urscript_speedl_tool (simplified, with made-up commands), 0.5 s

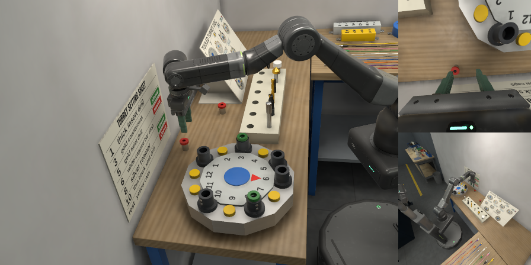R -144 745 1045, 0 100 0, -23 0 -97, 52. Base. Camera 895, -8 60 80, 99 13 0

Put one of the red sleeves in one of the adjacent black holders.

speedl(in_tool([-0.066, -0.073, 0.125, -0.01, 0.01, 0.02]), a=5)
rq_move(134)
set_base([0.000, 0.000, 0.000])
